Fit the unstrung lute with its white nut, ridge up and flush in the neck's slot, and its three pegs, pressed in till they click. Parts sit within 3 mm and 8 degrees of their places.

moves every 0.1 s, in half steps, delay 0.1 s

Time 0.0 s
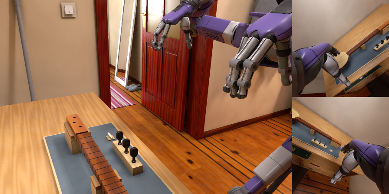C521 R525537463500600500407500463096t515488623i521606624m504606625r487607622e552524539 L549532350500600500593500537096t515512623i521394624m504394625r487393622e624517316

hold
B505500500
B518500500
B533500501
B542500501
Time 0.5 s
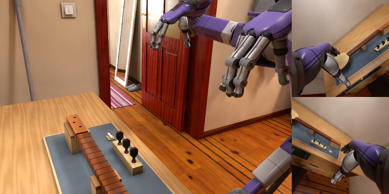C521 R521537462499600500407499463096t515488623i521606624m504606625r487607622e549524538 L545531348499600500593501537096t515512623i521394624m504394625r487393622e621517314

B541500501
B531500500
B514500500
hold
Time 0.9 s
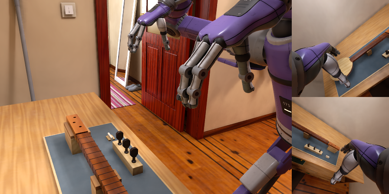C521 R504538455500600500407501463096t515488623i521606624m504606625r487607622e533524532 L528532341500600500593500537096t515512623i521394624m504394625r487393622e606517308

hold
hold
hold
hold
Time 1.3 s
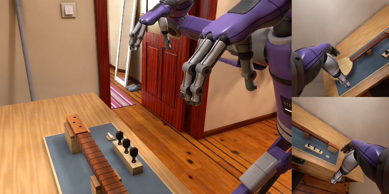C521 R506537456500600500407500463096t515488623i521606624m504606625r487607622e533524531 L530532342500600500593500537096t515512623i521394624m504394625r487393622e605517308

hold
hold
hold
hold
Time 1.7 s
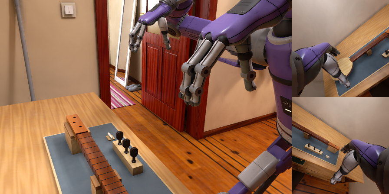C521 R506537456500600500407500463096t515488623i521606624m504606625r487607622e533524531 L530532342500600500593500537096t515512623i521394624m504394625r487393622e605517308

Ri499500500m500495500r500499500
Ri497500500m500471496r500482501
Ri495500500m501447477r501452490
Rm502448460r502438461
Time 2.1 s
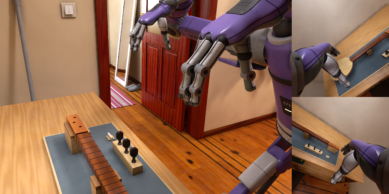C521 R506537456500600500407500463093t515488623i519606624m504586623r488595623e533524531 L530532342500600500593500537096t515512623i521394624m504394625r487393622e605517308

Ri497500500m502470456r502457449
Rm501490472
Rm500499489r501498481
Rm500499497r500500493
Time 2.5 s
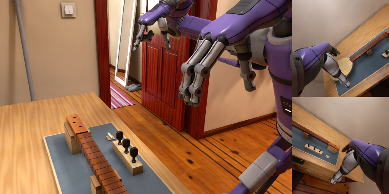C521 R506537456500600500407500463072t515488623i515605624m506544576r490541572e533524531 L530532342500600500593500537096t515512623i521394624m504394625r487393622e605517308

R499502498500502500500t500502501i500494502r500500496
R491510495500512500500t500507501i500488501
R478520489500524500500t500512501i500485501
R464536480500536500500t500514501i500489500
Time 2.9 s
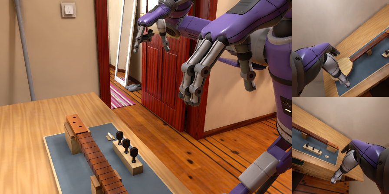C521 R504539455500600500405500469063t515491624i515595626m506543575r490540567e532524531 L530532342500600500593500537096t515512623i521394624m504394625r487393622e605517308

R454548473500546500500i500490500
R446560468500552500500i500488500
R438570465501554502500t500503498e454502441 Le502500499
R438574465501554502500t500508500i500496500e461488442 Le504500498
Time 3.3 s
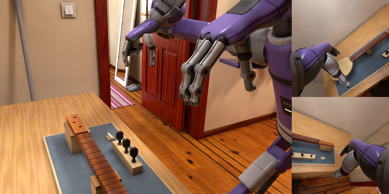C521 R494550449501600500400501504043t515504625i515580626m506543575r490540566e523526521 L530532342500600500593500537096t515512623i521394624m504394625r487393622e605517308

R441578466501554502500t500511500i500499500e465480436
R444582469501552502500t500503500i500495499m500500499r500500499e467482436
R447586472501554502500t500513499i501482497m500500497r500500497e468484429
R453588474499554503500t500501500i500501500m501500500r501500500e471488423
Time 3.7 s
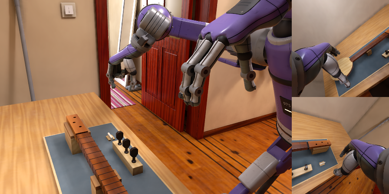C521 R481568442501600500410501543031t515513625i515575625m506543574r490540566e515523508 L530531342500600500593500537096t515512623i521394624m504394625r487393622e605517308

R459590478499554503500t500502500m500500501r500500501e473508429
R470586484501552502500e477514427
R480578489500552500500e482520436
R489560494498544501500e488516451
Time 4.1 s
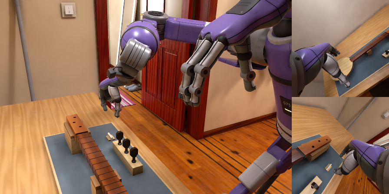C521 R473587438500600501434500575029t515516625i515578625m506543574r490540566e509524491 L530532342500600500593500537096t515512623i521394624m504394625r487393622e605517308

R497546497500534500500e494506464
R499526498501522502500e497500477
R500514500501510502500
R500506500500502500500
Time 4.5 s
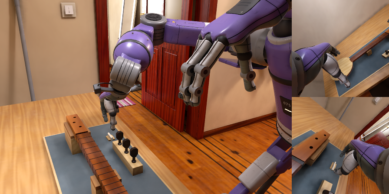C521 R472595437500600500453500588029t515516625i515578625m506543574r490540566e507526483 L530532342500600500593500537096t515512623i521394624m504394625r487393622e605517308

hold
R500498500
hold
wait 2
R500518500
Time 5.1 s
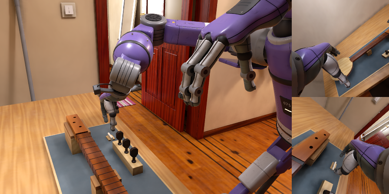C521 R472596437500600500453500588029t515516625i515578625m506543574r490540566e507526482 L530532342500600500593500537096t515512623i521394624m504394625r487393622e605517308

R501538502
R500544500
R500542500
R500528500
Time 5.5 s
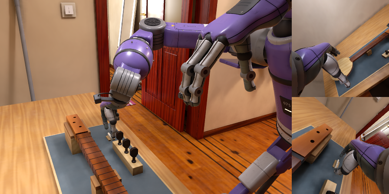C521 R472603437500600500453500588029t515516625i515578625m506543574r490540566e507529481 L530532342500600500593500537096t515512623i521394624m504394625r487393622e605517308

R500512500t500503500i500498500
R500504500t500506500i500495500
hold
Rt500505500i500495500
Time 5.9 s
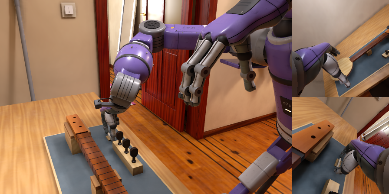C521 R472606437500600500453500588024t515520625i515575625m506543574r490540566e506532481 L530532342500600500593500537096t515512623i521394624m504394625r487393622e605517308

Rt500505500i500495500
Rt500505500
Rt500501500i500499500
Rt500505499i500495499m500500499r500500499
Rt500509498i501490498m500500497r500500497
Rt500511497i501488497
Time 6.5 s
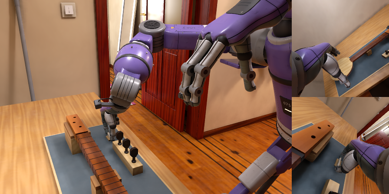C521 R472606437500600500453500588019t515524625i515572626m506543574r490540566e506532481 L530532342500600500593500537096t515512623i521394624m504394625r487393622e605517308

Rm500500497r500500497
R500492500t501512497i501488497m500500497r500500497
R500482500i501489498m500500497
R499468498m500500497r500500497
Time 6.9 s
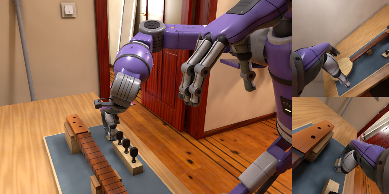C521 R472606437500600500453500588017t515524624i515570625m506543570r490541562e506531481 L530532342500600500593500537096t515512623i521394624m504394625r487393622e605517308

R498456494500498500500
R493444488500482500500m500500497r500501497
R486438477500464500500
R479442465500444500500i502488498m500500497r500501498
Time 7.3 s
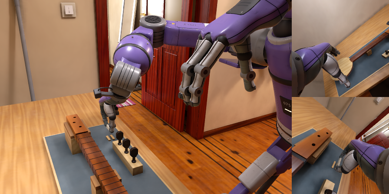C521 R471596436500600500448500585017t515525624i515571625m506544567r490541559e507526482 L530532342500600500593500537096t515512623i521394624m504394625r487393622e605517308

R471448456500428500500
R468460448500422500500m500501498r500501498
R466468445500422500500e506480515
R463478442498424501500e504488509
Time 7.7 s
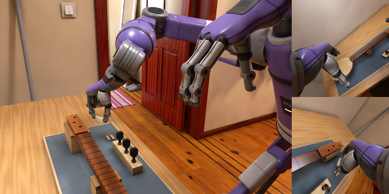C521 R466585426500600500413500549017t515525624i516571626m506544564r490542557e508520485 L530532342500600500593500537096t515512623i521394624m504394625r487393622e605517308

R462488440498422501500e502500510
R469502450498422501500e500508511
R475512461498424501500e501514517
R485518478498436501500
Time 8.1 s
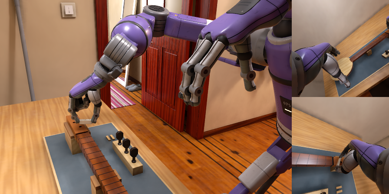C521 R458582414500600501400500492018t515525624i516571626m506545563r490543556e508519486 L530532342500600500593500537096t515512623i521394624m504394625r487393622e605517308

R494516492498452501500
R497512499497470499500
R500506500497486499500
hold
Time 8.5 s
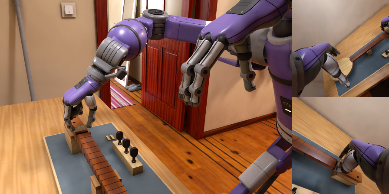C521 R456585411500600501411500455018t515525624i516571626m506545563r490543556e509522490 L530532342500600500593500537096t515512623i521394624m504394625r487393622e605517308

hold
R504502500499500503500
R507504501500500504500
R504504500502502504500
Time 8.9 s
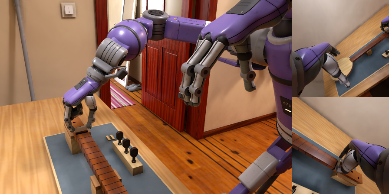C521 R456585411499600500412499453018t515525624i516571626m506545563r490543556e509523491 L530532342500600500593500537096t515512623i521394624m504394625r487393622e605517308

R502504499
R502508499
R500510500
R500510500
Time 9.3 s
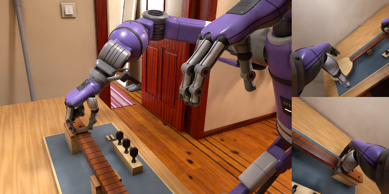C521 R457587411497600500411498454018t515525624i516571626m506545563r490543556e509523491 L530532342500600500593500537096t515512623i521394624m504394625r487393622e605517308

R500510500
R500508500
R500506500t503512498i501488497r500501500
R500506500
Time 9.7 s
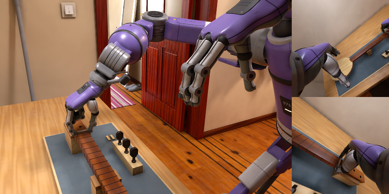C521 R457588411497600500411498454018t515525624i516570626m506545563r490543556e509524491 L530532342500600500593500537096t515512623i521394624m504394625r487393622e605517308

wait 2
R500504500t501506499i501494499
R500502500t500500499i500500501
Rt500499500i500501500
R500500500t500499500i500501500
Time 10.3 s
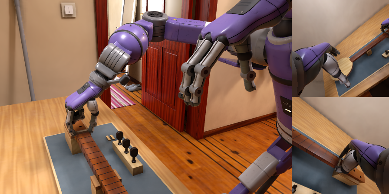C521 R457589411497600500411498454020t515523624i515571626m506545563r490543555e509524490 L530532342500600500593500537096t515512623i521394624m504394625r487393622e605517308

R500488500t500498500i500502499
R502474499500502500500t500497500i500503500
R510464498500514500500t500495500i500504500m500499504r500498504
R519460494500532500500t500503500i500497500m500499511r500497511
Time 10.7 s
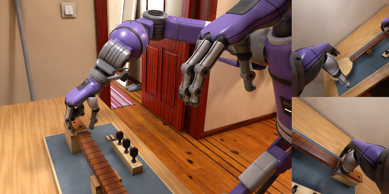C521 R457585411498600500410498456024t515520624i515574625m506544563r490543556e509523491 L530532342500600500593500537096t515512623i521394624m504394625r487393622e605517308

R537462485500548500500t500505500i500495500
R555472477499560498500i500493500r500499506
R567482473499566498500t500504500i500495500e497472430
R568492472500566500500t500504500i500495500
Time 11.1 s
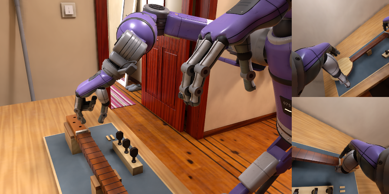C521 R467578407498600500400498493017t515524624i515569626m506543574r490540566e508518484 L530532342500600500593500537096t515512623i521394624m504394625r487393622e605517308

R569498474502568499500t500504500i500496500
R571504473501568497500t500502499i500496499
R568512472499566498500t500507498i500492498m500500498r500500498
R565518473499566498500t500501500i500498500m500500501r501500500e514496414
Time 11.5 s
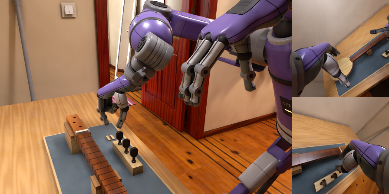C521 R482578401499600500409499542010t515528624i516564625m506543574r490540566e508515467 L530532342500600500593500537096t515512623i521394624m504394625r487393622e605517308

R557524476501568497500t500503500i500496500m500500499r500500499e519498414
R544528482501566497500t500506499i501494498m500500497r500500497e521500424
R528530489499556498500t500498501i500503501m500500501r500500501e516508444
R513524495500542500500i499506501
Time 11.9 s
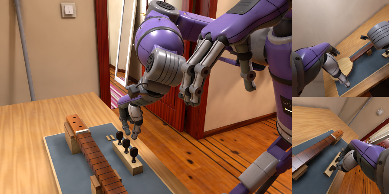C521 R493583397500600500440500580001t516534623i516557624m506543571r490540564e512515449 L530532342500600500593500537096t515512623i521394624m504394625r487393622e605517308

R506518498500526500500m500500502
R502508499500510500500m500500501
hold
hold
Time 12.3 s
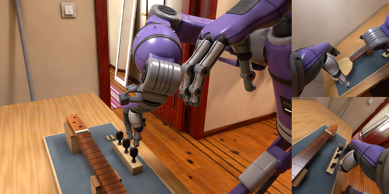C521 R494586396500600500455500589010t515529625i515564625m506543575r490540566e513518444 L530532342500600500593500537096t515512623i521394624m504394625r487393622e605517308

R500502500
hold
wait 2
R500514500
R500528500
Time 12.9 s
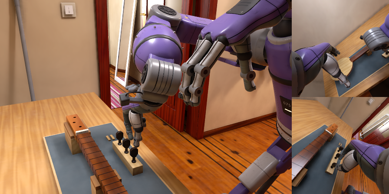C521 R494586396500600500454500589010t515529625i515564625m506543575r490540566e513518444 L530532342500600500593500537096t515512623i521394624m504394625r487393622e605517308

R500536500
R500532500
R500522500
R500512500t500504500i500497500
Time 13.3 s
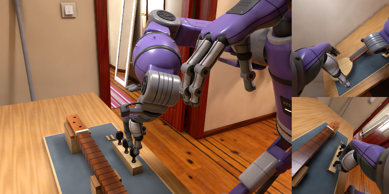C521 R494593396500600500454500589010t515529625i515564625m506543575r490540566e512522444 L530532342500600500593500537096t515512623i521394624m504394625r487393622e605517308

Rt500506500i501495500
Rt500506500
Rt500506500i501495500
Rt500505500i500495500
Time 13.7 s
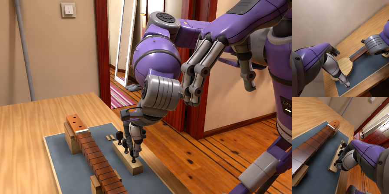C521 R494595396500600500454500589003t515534625i516560625m506543575r490540566e512523443 L530532342500600500593500537096t515512623i521394624m504394625r487393622e605517308

Rt500505500i500495500
Rt500501499i500499499
Rt501511496i502490496m500500498r500500498
Rt502522491i504480491m500500497r500500497
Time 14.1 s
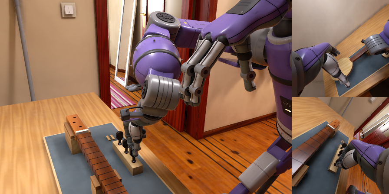C521 R494595396500600500454500589000t515537625i516557626m506543575r490540566e512523443 L530532342500600500593500537096t515512623i521394624m504394625r487393622e605517308

Rt503528487i505474487m500500497
R500498500i503474487m500500497r500500497
R500488500t505525488m500500497r500500497
R500476500m500500497r500500497
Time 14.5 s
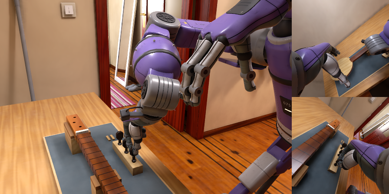C521 R494595396500600500454500589000t512540623i518556625m506543571r490540563e512523443 L530532342500600500593500537096t515512623i521394624m504394625r487393622e605517308

R497456503499488498500t508525488m500500497r500500497
R490440508499472498500
R469436526500458500500m500500497r500501497
R446440542500448500500
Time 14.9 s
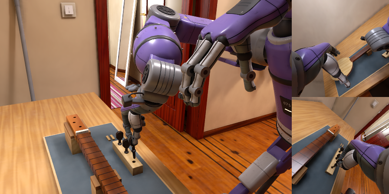C521 R493586397500600499446501584000t513540623i517556625m507544568r490540559e512517447 L530532342500600500593500537096t515512623i521394624m504394625r487393622e605517308

R430450555500442500500t508525488m500500497
R424464562500444500500r499501499
R422474562500444500500e500480604
R422480562501444502500t508525488m500501498r500501499
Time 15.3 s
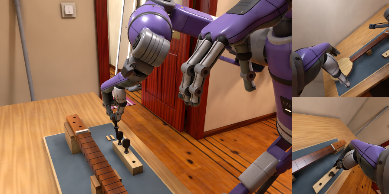C521 R479575408501600499416501555000t513540623i517556625m507544564r490541557e510509468 L530532342500600500593500537096t515512623i521394624m504394625r487393622e605517308

R421484565501442502500
R417488567500442500500
R418494564498444501500
R420500563498444501500
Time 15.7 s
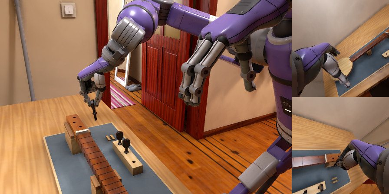C521 R461571423500600500401500514000t515540623i517556625m507545563r490542556e512509490 L530532342500600500593500537096t515512623i521394624m504394625r487393622e605517308

R431506554498444501500
R447512544498444501500
R464516528498452501500
R482516514498464501500
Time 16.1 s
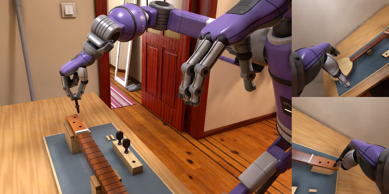C521 R446572435500600500404500471000t515539624i517556625m507545563r490542556e514516503 L530532342500600500593500537096t515512623i521394624m504394625r487393622e605517308

R493512505501478502500
R500506500500490500500
hold
hold
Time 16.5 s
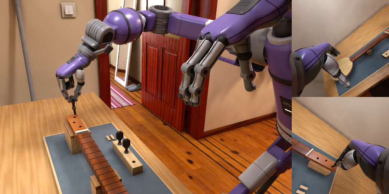C521 R444574437500600500411500453000t515539624i517556625m507545563r490542556e514519505 L530532342500600500593500537096t515512623i521394624m504394625r487393622e605517308

hold
R503502501495510509500
R503504503489516515500e512496523
R503504503492510512500
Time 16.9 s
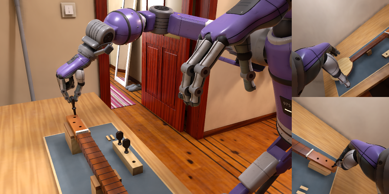C521 R444575436498600498410497456000t515539624i517556625m507545563r490542556e515519506 L530532342500600500593500537096t515512623i521394624m504394625r487393622e605517308

R502504499497504503500
R500508500
R500510500
R501512502
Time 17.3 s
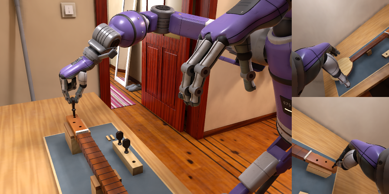C521 R444576437493600495408491461000t516539624i517556625m507545562r490542556e516519508 L530532342500600500593500537096t515512623i521394624m504394625r487393622e605517308

R500512500
hold
R500502500
hold
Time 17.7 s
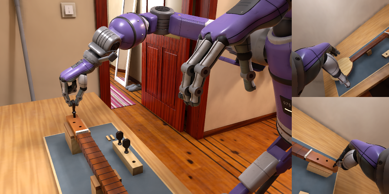C521 R445578437493600495408491461000t516539624i517556625m507545562r490542556e516520508 L530532342500600500593500537096t515512623i521394624m504394625r487393622e605517308

hold
R500506500
R500514500
R500520500
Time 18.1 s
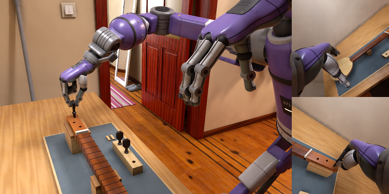C521 R445579437492600495408491461000t516540623i517556625m507545562r490542556e516520508 L530532342500600500593500537096t515512623i521394624m504394625r487393622e605517308

R501526502
R501528502
R502528504
R502530504t506524489r500501500
